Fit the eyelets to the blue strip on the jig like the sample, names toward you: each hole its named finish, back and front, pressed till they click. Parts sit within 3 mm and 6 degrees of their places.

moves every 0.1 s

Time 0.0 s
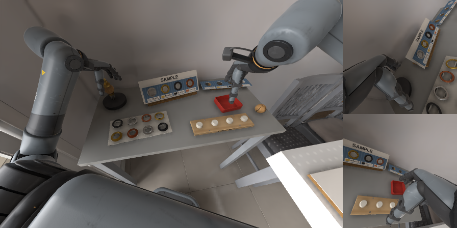C551 R553564332499600500527500596096t517487622i529606624m506607625r482607621e618542260 L431577356500600501473501404096t517513622i529394623m506393625r482393621e393593277

hold
R500497500 L500497500
R500491500e500491500 L500490500e500491500
R500482500e500482500 L500482500e500482499
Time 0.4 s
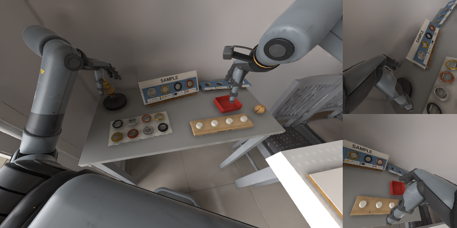C551 R554564332499600500527500596096t517487622i529606624m506607625r482607621e618543260 L431577356500600501474501404096t517513622i529394623m506393625r482393621e393594277

R500476499e500477500 L500476499e500477500
R500474499e499477501 L500474499e500477502
R500474500e499476501 L500474500e500476502
R500478500e500477500 L500478500e500478500
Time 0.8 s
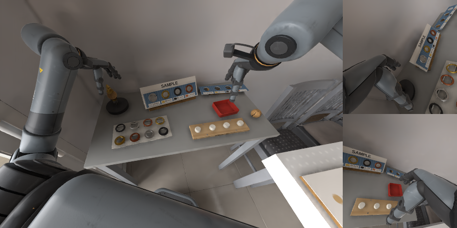C551 R553562332499600500527500596096t517487622i529606624m506607625r482607621e618542261 L431576356500600501473501404096t517513622i529394623m506393625r482393621e393593278

R500483500e501480499 L500483500e500481497
R500491500e501487499 L500491500e500488496
hold
hold
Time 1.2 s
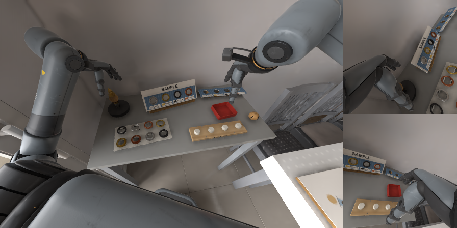C551 R553564332499600500527500596096t517487622i529606623m506607625r482607621e618542260 L431577356500600501473501404096t517513622i529394623m506393625r482393621e393593277

hold
R500499500
hold
B500500497
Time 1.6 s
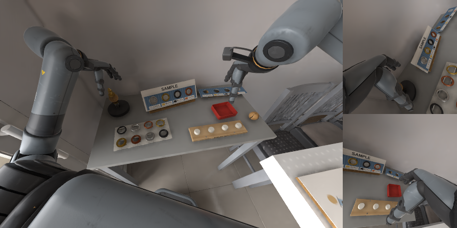C551 R553564332499600500527500596096t517487622i529606623m506607625r482607621e618542260 L431577356500600501473501404096t517513622i529394623m506393625r482393621e393592277

B500500491
B500500482
B500500473
R502500499 L502500500 B500500465
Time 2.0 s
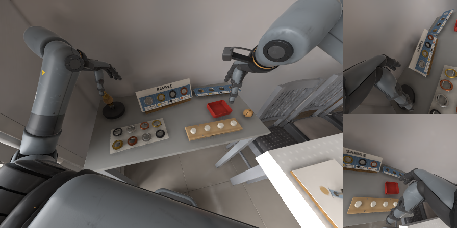C551 R554564332499600500527500596096t517487622i529606623m506607625r482607621e618542262 L431577356500600501473501404096t517513622i529394623m506393625r482393621e393592275

R502500499 B500500457
B500500451
L500500502 B500500443
B500500439
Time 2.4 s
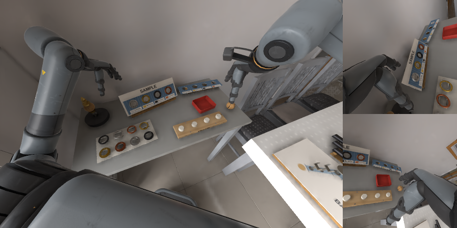C551 R554564332499600500527500596096t517487622i529606623m506607625r482607621e618541262 L432577356500600501473501404096t517513622i529394623m506393625r482393621e392592274

B500500433
R502499498 L502499498 B500500428
B500500424
B500500421
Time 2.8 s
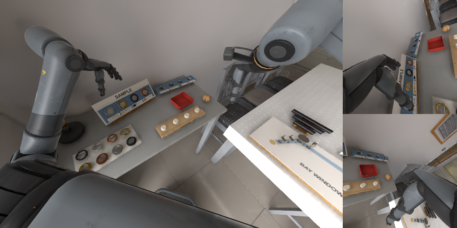C551 R554564332499600500527500596096t517487622i529606623m506607625r482607621e617541264 L432577356500600501473501404096t517513622i529394623m506393625r482393621e391592274

B500500419
B500500418
B500500417
B500500416
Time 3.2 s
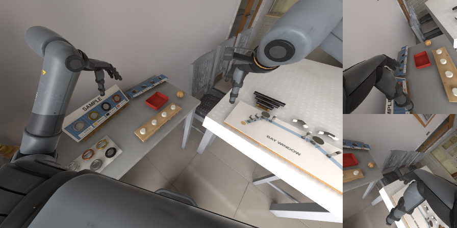C551 R554564332499600500527500596096t517487622i529606623m506607625r482607621e617541263 L432577356500600500473501404096t517513622i529394623m506393625r482393621e392592274

B500500417
L500500500 B500500420
B500500422
B500500425
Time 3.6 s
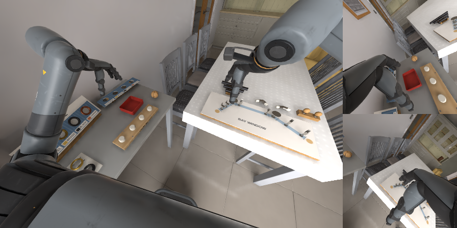C551 R554564332499600500527500596096t517487622i529606623m506607625r482607621e617542263 L432577356500600500473501404096t517513622i529394623m506393625r482393621e392592274

B500500430
B500500436
B500500441
B500500447
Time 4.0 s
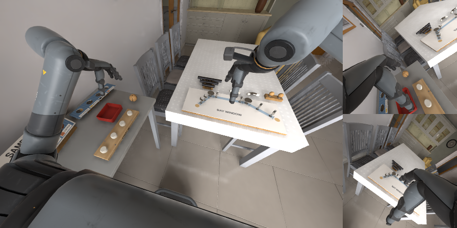C551 R554564332499600500527500596096t517487622i529606623m506607625r482607621e618542262 L432577356500600500473501404096t517513622i529394623m506393625r482393621e392592275

R499500500 B500500454
R499500500 L499500499 B500500462
B500500469
B500500477
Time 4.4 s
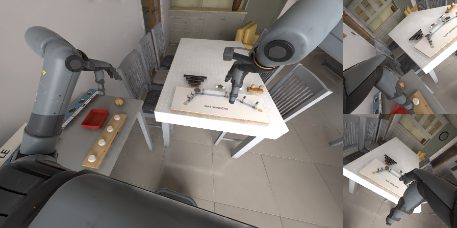C551 R554564332499600500527500596096t517487622i529606623m506607625r482607621e618542261 L432577356500600501473501404096t517513622i529394623m506393625r482393621e393592276

L499500500 B500500485
R498500500 L498500500 B500500494
B504500499
B514500501
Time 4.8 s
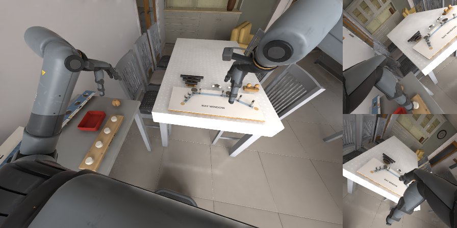C551 R553564332499600501527500596096t517487622i529606623m506607625r482607621e618542260 L431577356500600501473501404096t517513622i529394623m506393625r482393621e393593277

L500500501 B526500501
B537500501
B546500501
B554500501
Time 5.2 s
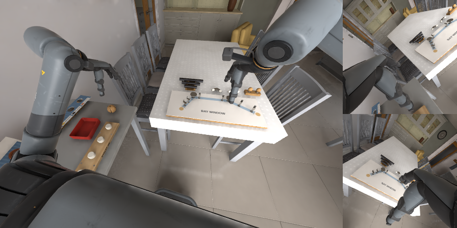C551 R553564332499600500527500596096t517487622i529606623m506607625r482607621e618542257 L431577356500600501473501404096t517513622i529394623m506393625r482393621e392593274

B559500502
B564500502
B565500502
B565500502
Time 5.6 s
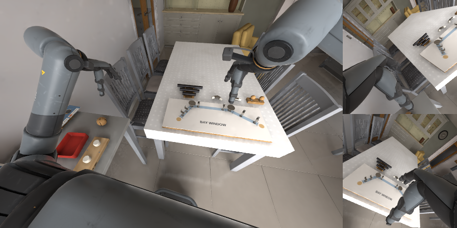C551 R553564332499600500527500596096t517487622i529606623m506607625r482607621e617541257 L431577356500600501473501404096t517513622i529394623m506393625r482393621e392592273

R501500501 B562500501
B558500501
B551500501
B543500501
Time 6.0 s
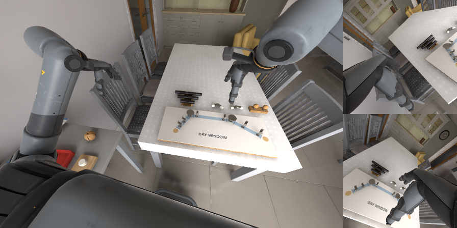C551 R554564332499600500527500596096t517487622i529606623m506607625r482607621e618541257 L431577356500600500473500404096t517513622i529394623m506393625r482393621e392592274

B533500501
B522500501
B511500500
B503500502
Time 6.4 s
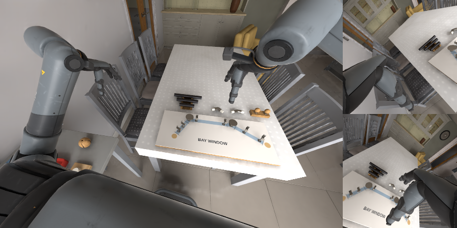C551 R554564332499600500527500596096t517487622i529606623m506607625r482607621e618541259 L431577356500600500473500404096t517513622i529394623m506393625r482393621e393592276

B499500506
B499500513
B500500521
R499501502 B500500528
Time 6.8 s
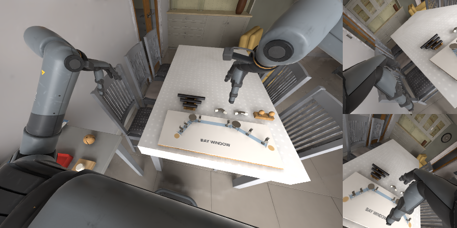C551 R553564332499600500527500596096t517487622i529606623m506607625r482607621e619542259 L431577356500600501473501404096t517513622i529394623m506393625r482393621e394592278

L499501501 B500500533
B500500538
R499499499 B500500544
B500500550
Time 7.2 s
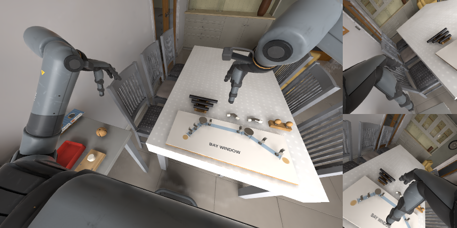C551 R553564333499600500527500596096t517487622i529606623m506607625r482607621e619542258 L431577356500600501473501404096t517513622i529394623m506393625r482393621e394593279

L499500500 B500500554
B500500559
B500500563
R499499499 B500500568
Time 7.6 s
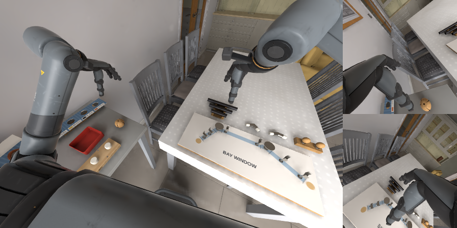C551 R553564332499600500527500596096t517487622i529606623m506607625r482607621e619542257 L431577356500600500473501404096t517513622i529394623m506393625r482393621e395593279

B500500572
B500500576
R499500500 B500500578
L499500499 B500500581
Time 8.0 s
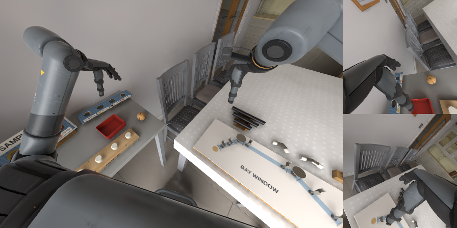C551 R553564332499600500527500596096t517487622i529606623m506607625r482607621e619541257 L431577356500600501473501404096t517513622i529394623m506393625r482393621e395593279

B500500583
B500500585
B500500585
B500500586
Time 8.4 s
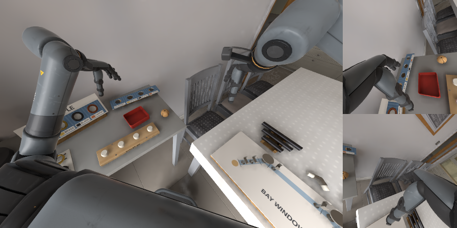C551 R553564333499600500527500596096t517487622i529606623m506607625r482607621e619542257 L431577356500600501473501404096t517513622i529394623m506393625r482393621e395593280

B500500586
B500500586
B500500585
B500500583
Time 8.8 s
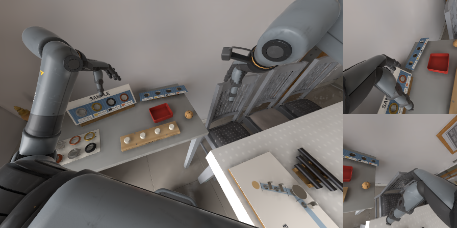C551 R553564332499600500527500596096t517487622i529606623m506607625r482607621e619541257 L431577356500600501473501404096t517513622i529394623m506393625r482393621e395593279

B500500580
B500500579
B500500576
B500500573
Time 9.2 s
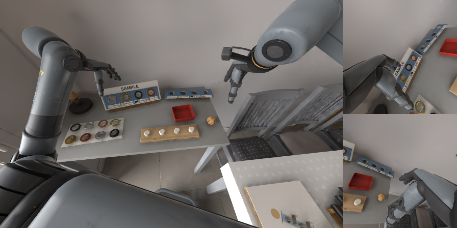C551 R553564333499600500527500596096t517487622i529606623m506607625r482607621e619541257 L431577356500600501473501404096t517513622i529394623m506393625r482393621e395593279

B500500568
L501500500 B500500564
B500500560
L501499500 B500500555
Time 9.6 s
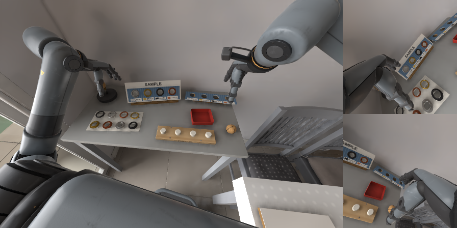C551 R553564333499600500527500596096t517487622i529606623m506607625r482607621e619541258 L431577356500600501473501404096t517513622i529394623m506393625r482393621e395593279

B500500550
R501500500 B500500543
B500500538
L501500500 B500500532
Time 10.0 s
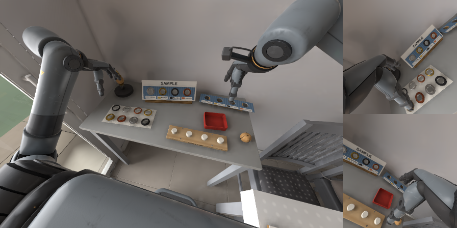C551 R553564333499600500527500596096t517487622i529606623m506607625r482607621e618542261 L431577356500600501473501404096t517513622i529394623m506393625r482393621e393593276

R501500499 B500500526
B500500520
L501499500 B500500515
R501500499 B500500508
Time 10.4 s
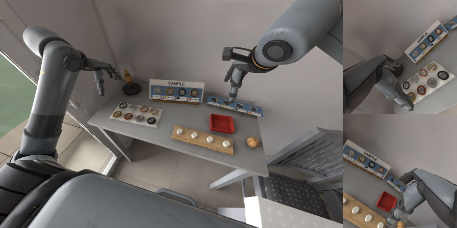C551 R553564332499600500527500596096t517487622i529606623m506607625r482607621e618542260 L431577356500600501473501404096t517513622i529394623m506393625r482393621e394593277

L501500500
hold
hold
hold
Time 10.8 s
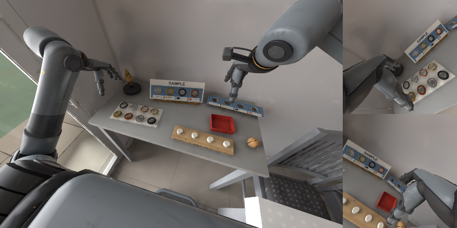C551 R553564332499600500527500596096t517487622i529606623m506607625r482607621e618542260 L431577356500600501473501404096t517513622i529394623m506393625r482393621e393592277

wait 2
Lr500501500
Lr502518501
Lr504547491
Lr505562462
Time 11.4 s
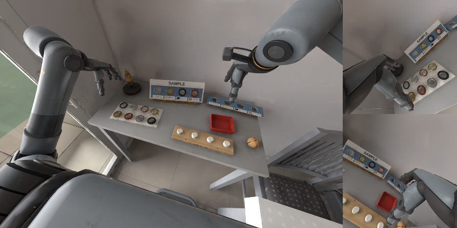C551 R553564332499600500527500596096t517487622i529606623m506607625r482607621e618542260 L431577356500600501473501404096t517513622i529394623m506393625r484416621e393592277

Lr503544447
hold
hold
Lr500500495
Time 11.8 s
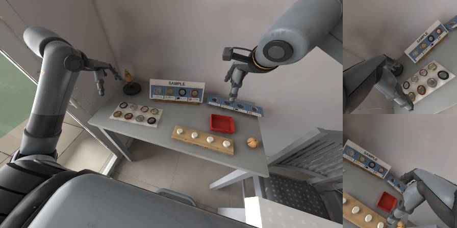C551 R553564332499600500527500596096t517487622i529606623m506607625r482607621e618542260 L431577356500600501473501404096t517513622i529394623m506393625r487460569e393592277

Lt500498501i500502501m500502500
L499505501t500493502i499507501m500508500
L499512502t500489502i499511501m500512500
L498524504t500489501i499512500m500512500
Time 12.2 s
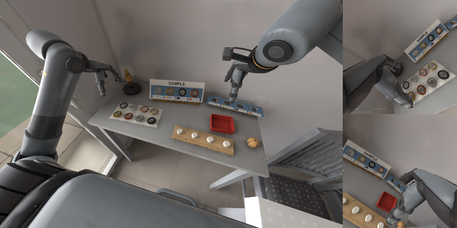C551 R553564332499600500527500596096t517487622i529606623m506607625r482607621e618542260 L431580357500600500473501404089t517506624i528402625m506401625r487460567e393593275

L496534507500499500500t500488500i499511500m500512500
L495543508t500490500i500505500m500510500
L495548509500499500500t500496500i500505500m500505500
L495550509i500501500m500501500
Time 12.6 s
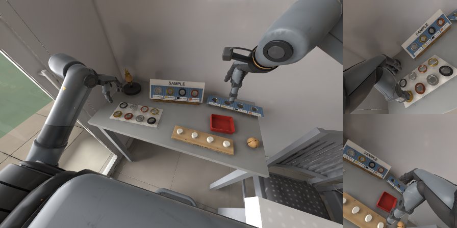C551 R553564332499600500527500596096t517487622i529606623m506607625r482607621e618542260 L429597360500600500475500403065t517494624i527412625m506413625r487460567e395599267

L495551509500499500500t500490500i500506500m500504500r500500498
L495551508t500500499i500502500m500502500r500500499
L495550507500499500500t500497500i500503500m500503500
L497546505t500502500i500499500m500499500r500500501
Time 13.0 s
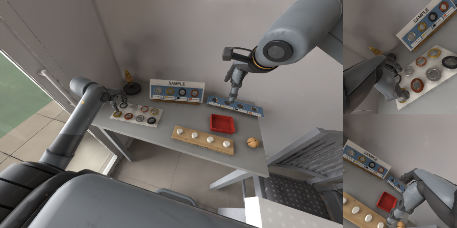C551 R553564332499600500527500596096t517487622i529606623m506607625r482607621e618542260 L427620364500600499476499403059t517491624i527416625m506416625r487460566e398604260

L498541503
L499530502
L500519500
L500509500
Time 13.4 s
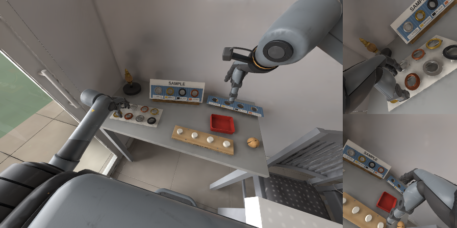C551 R553564332499600500527500596096t517487622i529606623m506607625r482607621e618542260 L426634365500600500476500403060t517491624i527415625m506415625r487460567e400606257

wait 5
L500499500
hold
hold
hold
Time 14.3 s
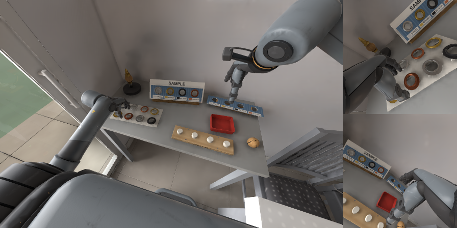C551 R553564332499600500527500596096t517487622i529606623m506607625r482607621e618542260 L426634365500600500476500403060t517491624i527415625m506415625r487460567e400607257

L505503499
L511507498
L512511498500501500500
L509513498
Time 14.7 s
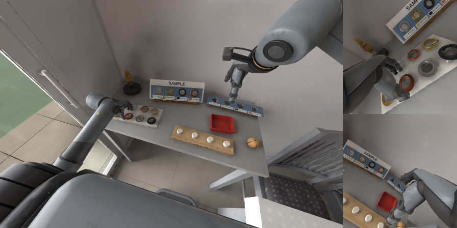C551 R553564332499600500527500596096t517487622i529606623m506607625r482607621e618542260 L430638364500600500475500403060t517491624i527415625m506415625r487460567e402608256

L504514499
L501512499t500498500i500503500m500503500
L500507500501499500500t500496500i500505500m500505500
L500502500501498500500m500505500
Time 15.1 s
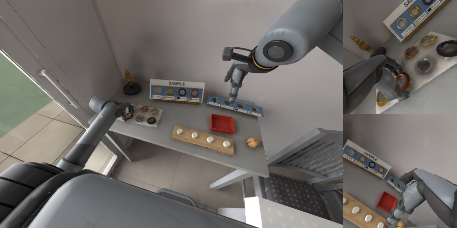C551 R553564332499600500527500596096t517487622i529606623m506607625r482607621e618542260 L431642364500600500476500403054t517489624i527418625m506418625r487460567e403609255

L500500500500498500500t500496500i500505500m500505500
L501499500500498500500t500496500i500505500m500505500
L500499500500498500500t500501500i500505500m500505500
L500500500t500498500i500501500m500501500
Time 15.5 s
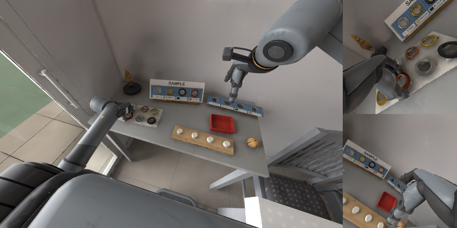C551 R553564332499600500527500596096t517487622i529606623m506607625r482607621e618542260 L431642364500600500479500402050t517489624i526423625m506423625r487460567e404609255

Lt500493499i500501499m500501499r500500498
Lr500500497
Lt500492500i500503500m500503500r500500497
Lr500500497
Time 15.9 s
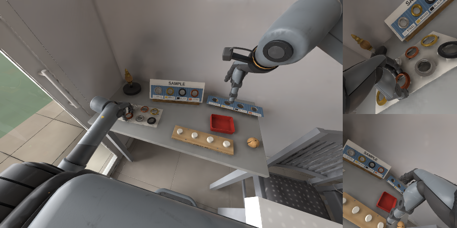C551 R553564332499600500527500596096t517487622i529606623m506607625r482607621e618542260 L431642364500600500479500402049t517486624i526421625m506422625r487460564e404609255

Lt501494499m500504499r500500497
L500501499t501494499r500500497
hold
Lr500499498
L500500500
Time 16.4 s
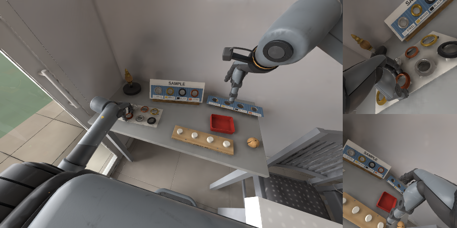C551 R553564332499600500527500596096t517487622i529606623m506607625r482607621e618542260 L431642364500600500479500402048t517487623i526422625m506422624r487459560e404609255

hold
L500497500
L500491500
L507485498
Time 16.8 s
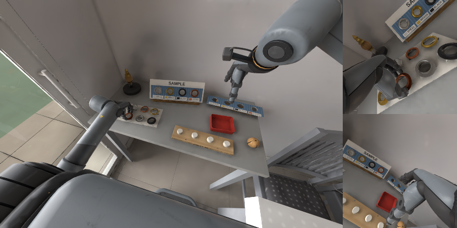C551 R553564332499600500527500596096t517487622i529606623m506607625r482607621e618542260 L431639364500600500479500402043t517483623i526423625m506425624r487459559e404609255

L521483493t500495500i500504500m500503500r500499499
L534485488
L545489485m500503500
L550492484t500495499i500504499m500503500
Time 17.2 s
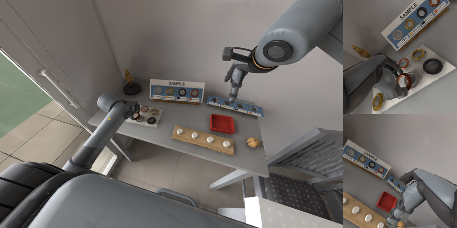C551 R553564332499600500527500596096t517487622i529606623m506607625r482607621e618542260 L447633359500600500479500402041t517483624i526425625m506426624r487458559e406611256

L551494483t500494499m500503500
L551495483500501500500
L551496483500503500500
L551497483500505500500
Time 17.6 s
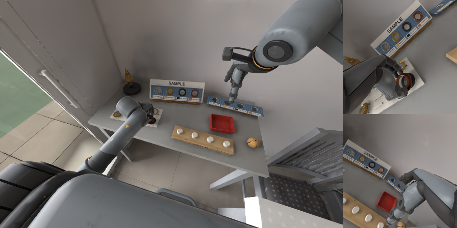C551 R553564332499600500527500596096t517487622i529606623m506607625r482607621e618541260 L469632351500600500476500403041t517483623i526425624m506426625r487458559e413615258

L551498482499507500500
L551499482499508500500
L550500483500508500500
L551501483500508499500
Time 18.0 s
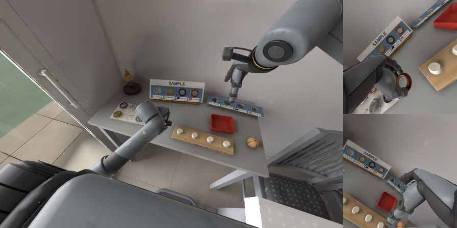C551 R553564332499600500527500596096t517487622i529606623m506607625r482607621e618541260 L492631343499600500466500406041t517483623i526425624m506426625r487458559e421618263

L551500483500508499500
L551500483500509500500
L551500482500509500500
L551500483500508499500
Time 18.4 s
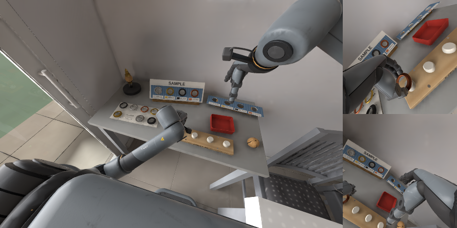C551 R553564332499600500527500596096t517487622i529606623m506607625r482607621e618541260 L514631336499600500454500411041t517483623i526425624m506426625r487458559e432620269

L551500483500508499500
L551500482500508500500
L551501482500508500500e525495521
L551502483500506499500e519489533
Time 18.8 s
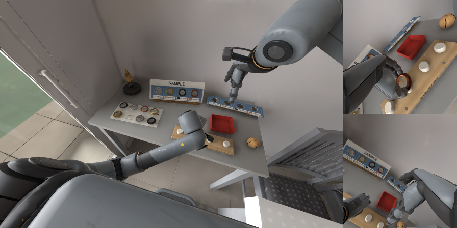C551 R553564332499600500527500596096t517487622i529606623m506607625r482607621e618542260 L537632328499600501444500417041t517483623i526425624m506426625r487458559e444619276

L551503483e520484539
L549504484e525480538
L550504483t502494500m500503499e529477535
L547505484e533480525
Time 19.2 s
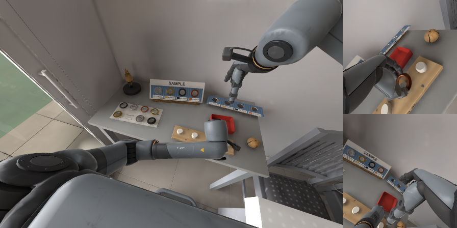C551 R553564332499600500527500596096t517487622i529606623m506607625r482607621e618541260 L559634320500600501443500418040t517483624i526425624m506427624r487458559e456611292

L544504485e536486510
L536503488
L524502492
L512501496
